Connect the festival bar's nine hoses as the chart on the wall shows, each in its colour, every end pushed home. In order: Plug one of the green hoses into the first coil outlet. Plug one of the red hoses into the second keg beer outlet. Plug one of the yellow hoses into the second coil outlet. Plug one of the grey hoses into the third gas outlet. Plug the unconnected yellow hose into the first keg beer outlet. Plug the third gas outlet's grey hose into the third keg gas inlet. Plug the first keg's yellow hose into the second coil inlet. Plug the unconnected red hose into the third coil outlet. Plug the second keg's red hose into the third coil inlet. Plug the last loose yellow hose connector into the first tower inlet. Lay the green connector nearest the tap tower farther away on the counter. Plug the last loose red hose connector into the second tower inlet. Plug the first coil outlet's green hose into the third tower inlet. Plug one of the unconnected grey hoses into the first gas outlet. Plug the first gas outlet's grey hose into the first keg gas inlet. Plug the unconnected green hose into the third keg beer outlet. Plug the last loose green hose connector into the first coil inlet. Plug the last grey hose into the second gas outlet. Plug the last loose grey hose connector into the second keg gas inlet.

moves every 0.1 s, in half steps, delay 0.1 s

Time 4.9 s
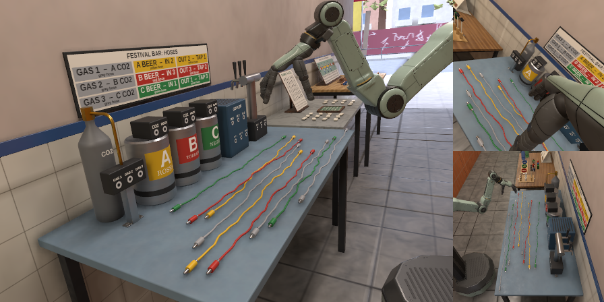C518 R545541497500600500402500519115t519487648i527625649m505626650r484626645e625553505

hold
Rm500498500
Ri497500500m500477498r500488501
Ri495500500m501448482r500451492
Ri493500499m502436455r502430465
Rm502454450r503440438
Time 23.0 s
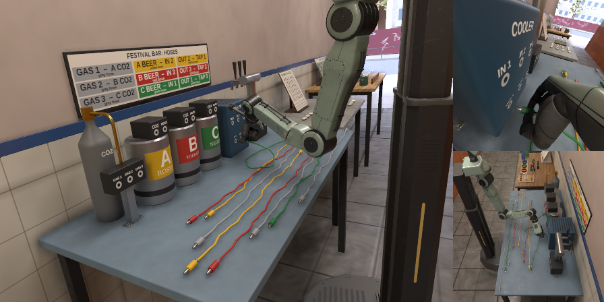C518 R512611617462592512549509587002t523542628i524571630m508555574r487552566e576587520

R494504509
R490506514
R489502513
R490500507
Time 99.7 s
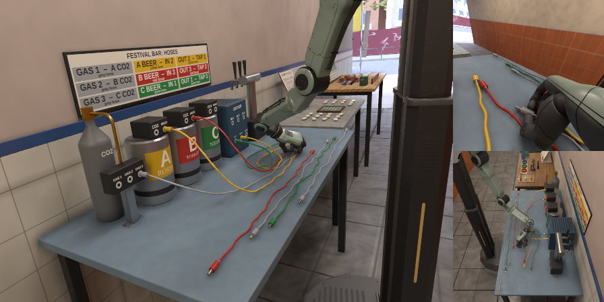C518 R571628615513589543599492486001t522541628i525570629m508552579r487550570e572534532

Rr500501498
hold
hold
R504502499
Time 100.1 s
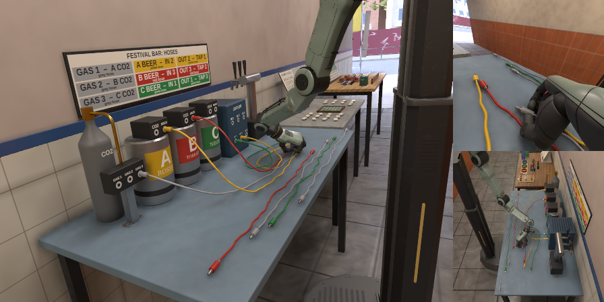C518 R571628615513589543599492486002t522541628i525570629m508553576r486551567e573534532

R508492501m500501499r500501500
R517482510500506503500
R527476520501510504500i500497499m500501500
R538484529502514506500t500502500i500498500m500500502r500499502
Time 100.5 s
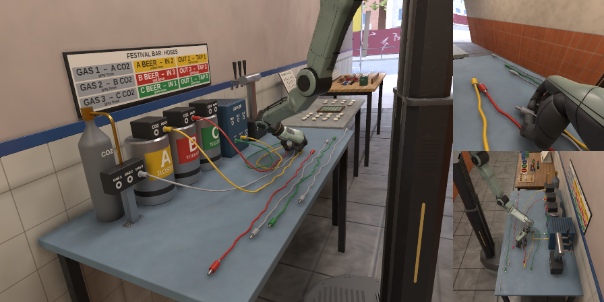C518 R574625617513590542598494483002t522541628i524570630m508554576r486552567e574534530

R546494534503518505500t500501500m500499504r500498503
R541504530502516503500m500499504r500498504
R531510522500512503500t500503499m500499504r500499503
R519516513
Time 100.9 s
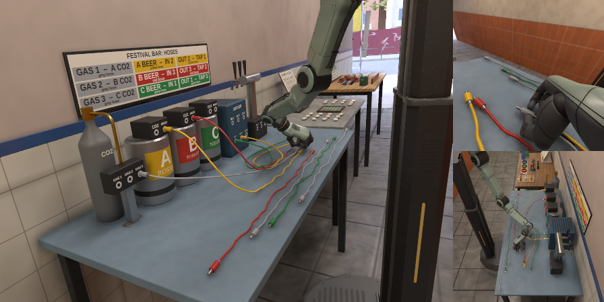C518 R583625623514590542596498472002t522540629i524571631m508553580r487550571e576532537

R510514507501502502500
R504508502
hold
hold
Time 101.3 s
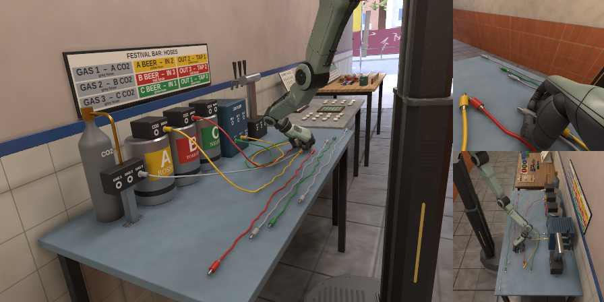C518 R585627625514590542595499470002t521541629i524571631m508552581r487550572e575530541

Rt501503499r500500501
Rt500501500i500499500
Rt500499500i500501500r500500499
R501500502r500500499
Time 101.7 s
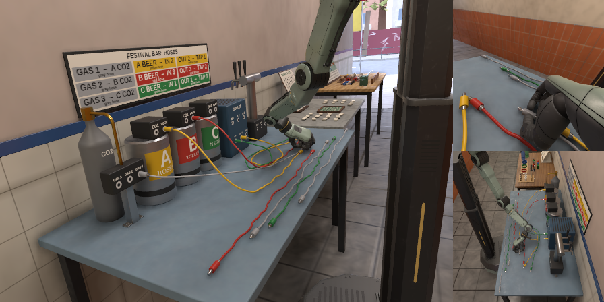C518 R585627625514590542595499470002t521540629i524571631m508552581r487550573e575530541

Rt500499500i500501500
Rt500499500i500501500
Rt500497500i499504500m500500502r500499503
Rt501498500m500500505r500499505
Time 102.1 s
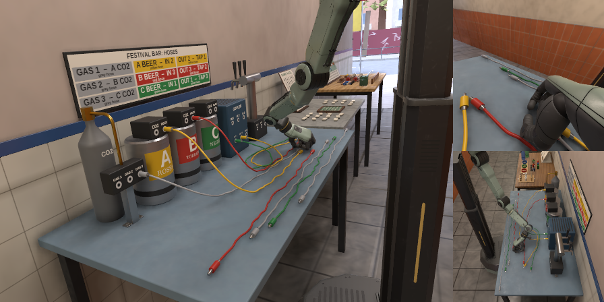C518 R585627625514590542595499470004t521539629i524572631m508553582r487550572e575530541

Rm500500506r500499506
Rm500500503r500500505
Rm500500503r500500503
R500504500
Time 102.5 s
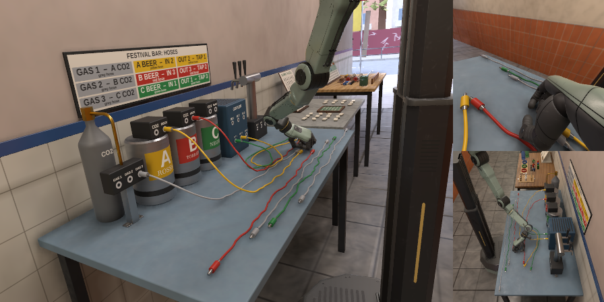C518 R585627625514590542595499470007t522537629i523576631m508552587r487549579e575530541

R500508500m500500502
R500510500
R498508501
R499506498
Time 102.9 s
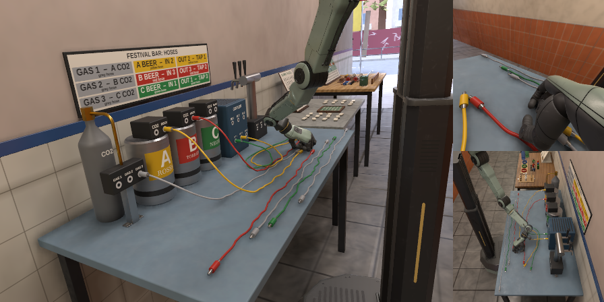C518 R585628625514590542595499470007t522538628i523576631m508552589r487549579e575529543

R500508500r500500501
Ri500499500
hold
Ri500499500
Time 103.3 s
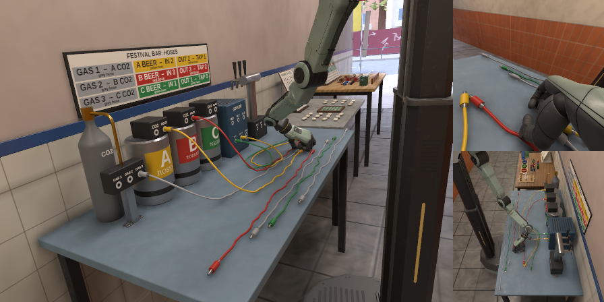C518 R585628625514590542595499470006t523539628i524575631m508552589r487549580e574529543

Rt499498502
Ri500499500
R502506499t499502501i500496500
Rt500503501i501495500
Ri501495500
Rt500503501i501495500
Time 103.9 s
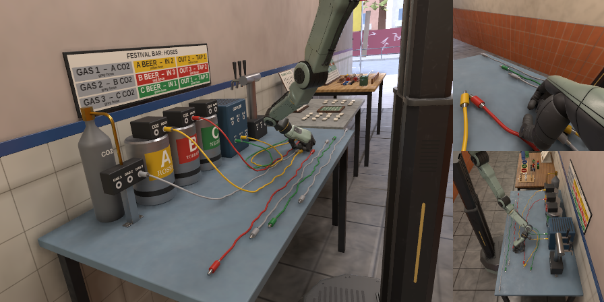C518 R585628625514590542596499470003t523540628i524572631m508552589r487549580e574529543

Ri500495500m500500501
Rt499503500i500495500
Rt499503500i500495500
Rt499503501i501495500
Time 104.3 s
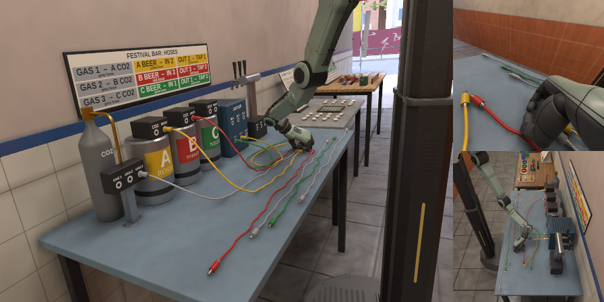C518 R585628625514590542595499470000t523542628i525566631m508552590r487549580e574529543

Rt499503501i501495500
Rt499503501i501496499
Rt499504501i500501500
R502506496499500498500
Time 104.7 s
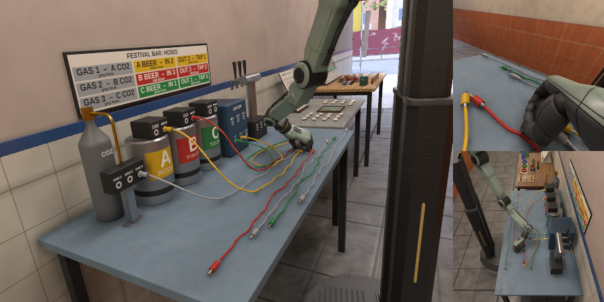C518 R585628625514590542595499470000t523545628i526561631m508552590r487549580e574529543

Rt499504500
Rt500504497i501494496m500500499r500500499
Rt501512493i503486491m500500496r500500497
Rt502519488i504480486r500500496
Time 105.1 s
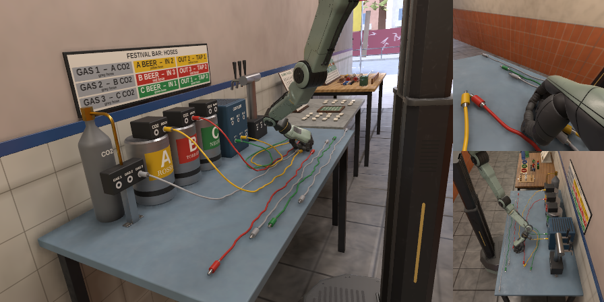C518 R584628625514590542595499470000t523548628i525563631m508552590r487549580e574529544

Rt502520488i504480486m500500496r500500496
Rm500500496r500500497
Ri504481486m500500496r500500497
Ri504481486m500500496r500500497
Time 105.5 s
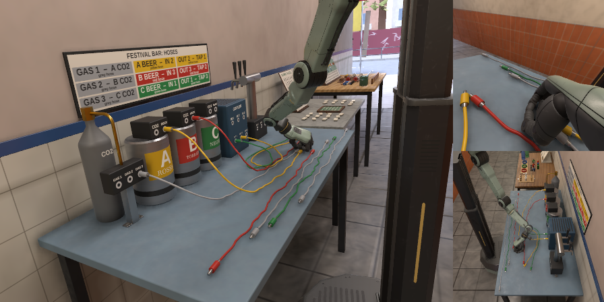C518 R585629625514590542595499470000t523549627i526561630m508552584r487549575e574529544

Rm500500496r500501497
Rm500500496r500501497
Rm500500496r500501497
Rm500501497r500501497
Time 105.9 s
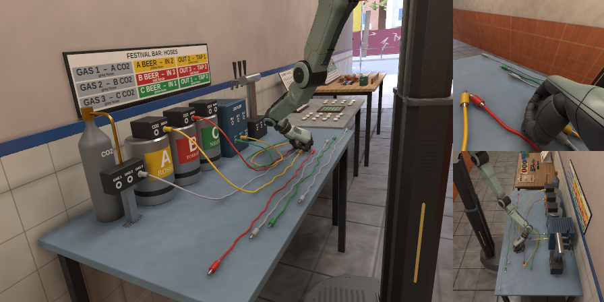C518 R585629625514590542595499470000t523549627i526561630m508552579r487550571e574529544

Rt502518489i504483487m500500498r500501497
Rt501513491i503488490m500500501r500500499
Rt500501497i501501497m500500502r500498506
Rt499488501i499514500m500499508r500498510
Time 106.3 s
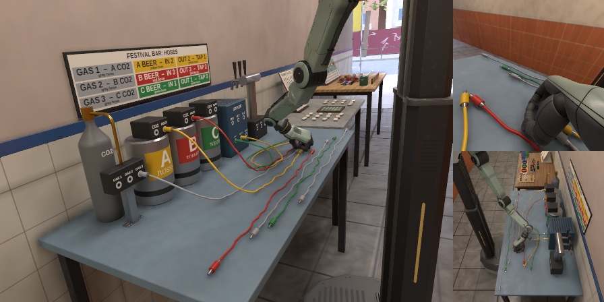C518 R585629625514590542595499470000t523549627i525561630m508553576r487551568e574529544

R502502499t498485503i498517502
Rt499486503m500500507r500500503
Rt499491503i499505501m500501507r500500504
Ri499500500m500501505
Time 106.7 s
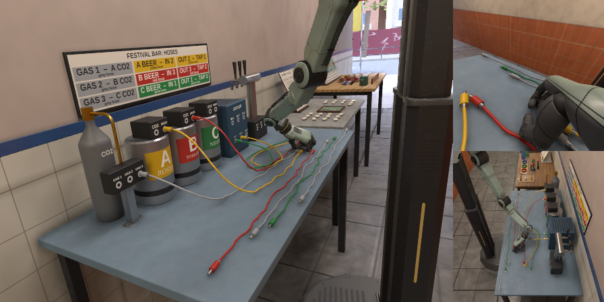C518 R585628625514590542595498470007t523538627i524577630m508552585r487548577e574529544

Rt500502500i501495499m500500501r500500501
R500498497t501508497i502490496m500500496r500500497
R498488494t501513495i503486494
R495476489t499497502i499504502m500500499r500500499
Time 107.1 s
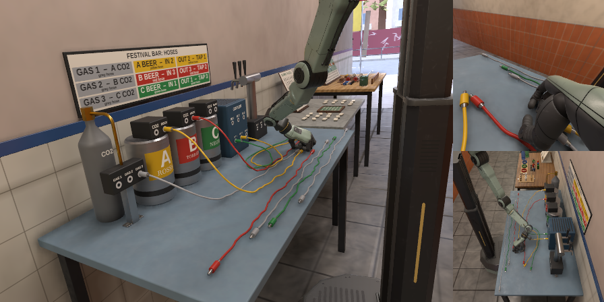C518 R585628625514590541595498470004t523539627i525572629m508552588r487548578e575529543

R493468480t499493504m500500504r500500503
R493468473t499492504i498509504
R492472471
R493480476
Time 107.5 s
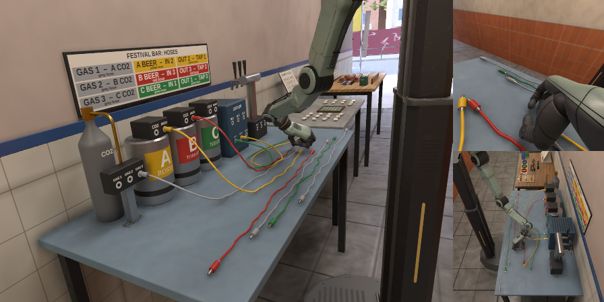C518 R584622621514590541595498470007t522537628i524575630m508552589r487548579e578534534

R493488483
R495494489
R497496492
hold
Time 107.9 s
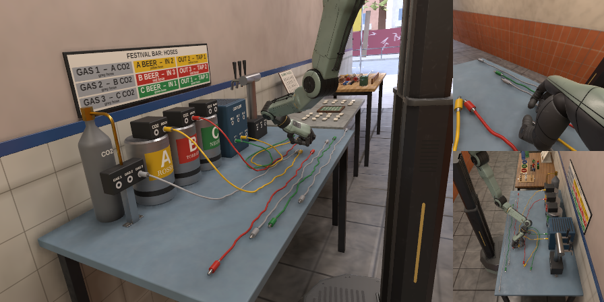C518 R582619617515590541595498470008t522537628i524576630m508552590r487548580e579536528

hold
R500500500
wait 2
R493498490
R484494477
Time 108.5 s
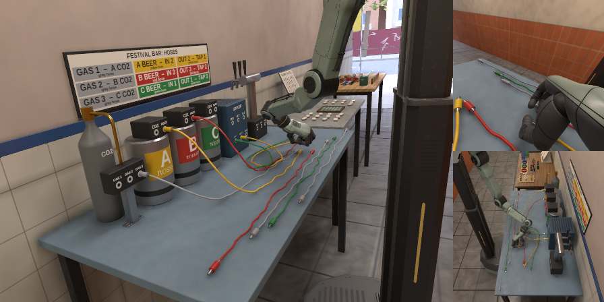C518 R582619616515590541595498470008t522537628i524576630m508552590r487548580e579536528

R474494467
R467494460500498500500
R467496460
R472500464
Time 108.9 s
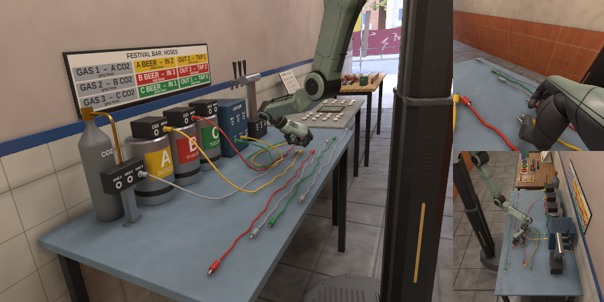C518 R577617610514590542596498471008t522537628i524576630m508552590r487548580e580537523

R477500472
R485502479
R491502487
R494500495
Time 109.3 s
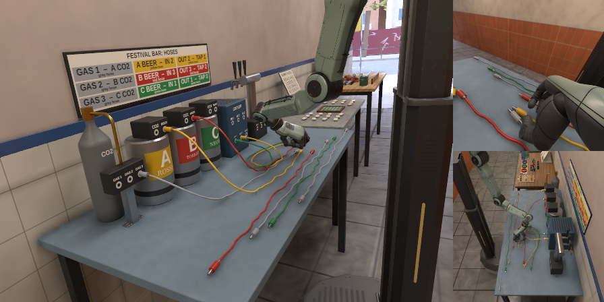C518 R572617603514590542596498471008t522537628i524576630m508552590r487548580e580538519

R496500498
hold
hold
hold
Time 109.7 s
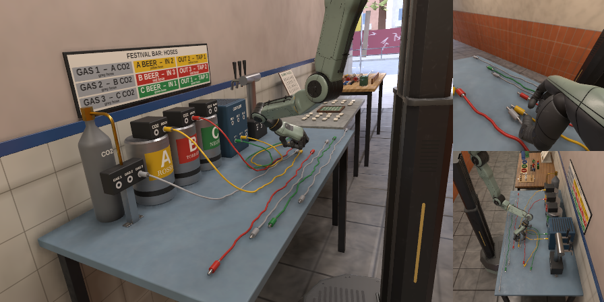C518 R571617602514590542596498471008t522537628i524576630m508552590r487548580e579538519

R499508488497498502500
R497516478492496503500
R496522471488494504500
R494524467483494504500
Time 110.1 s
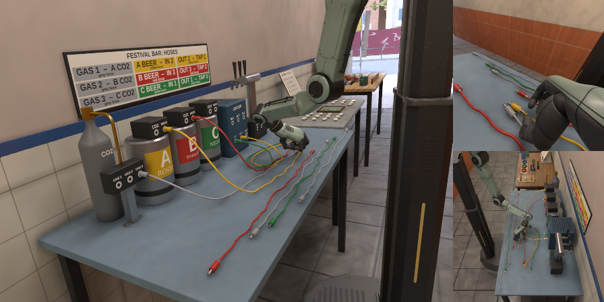C518 R570620599512592538596499473008t522537628i524576630m508552590r487548580e580539518

R494524470480492507500
R495526472479492508500
R497524478485494506500
R498520484490498503500
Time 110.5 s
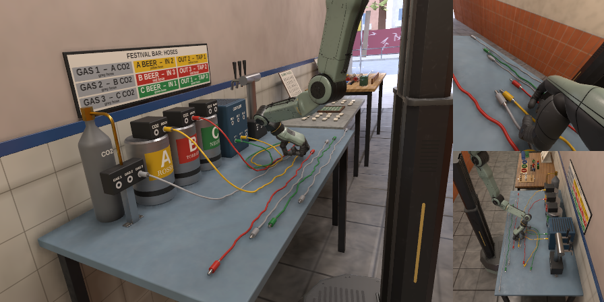C518 R569626592506597525598500479008t522537628i524576630m508552590r487548580e581539516

R497516490494498502500
R498510494
R500506497
hold
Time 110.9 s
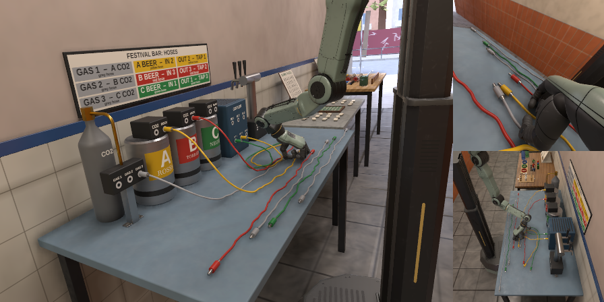C518 R568628590504597522598500480007t523537628i524576630m508552590r487548580e581539516

hold
Rt499502500i500498500
Rt499505500i500495500
hold
Ri501495500
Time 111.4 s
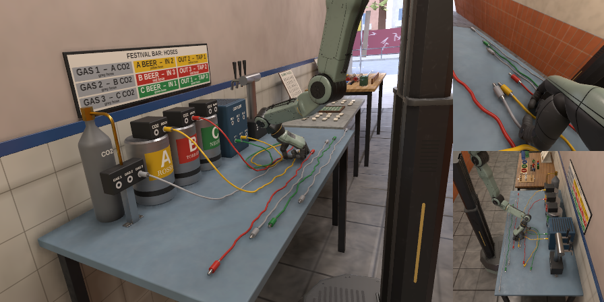C518 R568628590504597522598500480005t523538628i524574630m508552590r487548580e581539516

Ri501495500
Ri501495500
Rt500503500i500495500
Rt500504500i500495500
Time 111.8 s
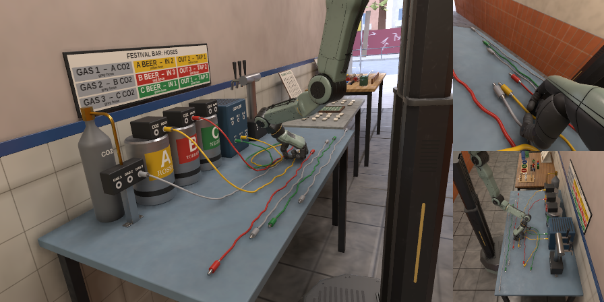C518 R568628590504597522598501480000t522541628i525567631m508552590r487548580e581539516

Ri500495500
Rt500504500i501495499
R502502499t500504500
Rt500501500i500498499
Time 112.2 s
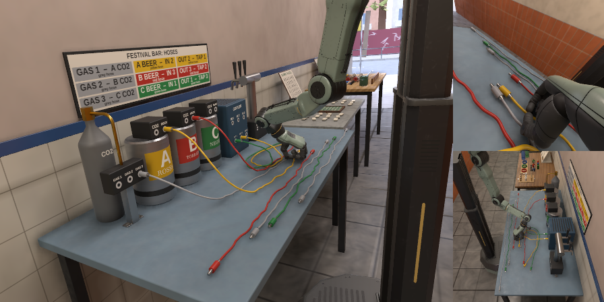C518 R568628590504597522598500480000t522543629i525563631m508552590r487548580e581539516

Rt500504498i501495497m500500498r500500498
Rt500507497i501493496m500499496r500500496
Rt501508496i502492495
R502504499m500500496r500500496
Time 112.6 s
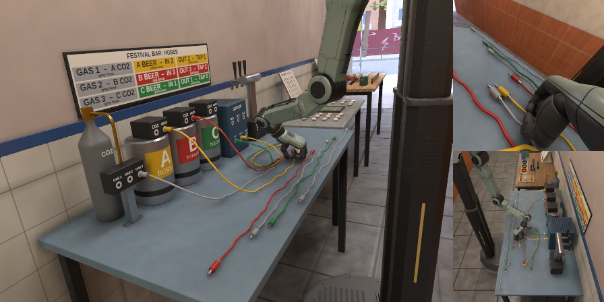C518 R568628590504597522598500480000t523543629i525563631m508552588r487548578e581539516

Rm500500496r500500497
Rm500500496r500500497
R502502499m500500496r500501497
Rm500500496r500501497
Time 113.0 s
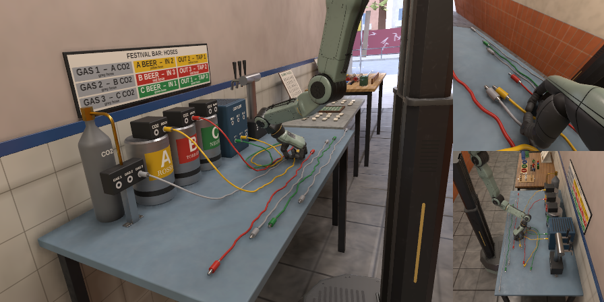C518 R568628590504597522598500480000t523543628i526562631m508552583r487548573e581539516

Rm500500496r500501497
Rr500501497
Rm500501498
Rr500501498
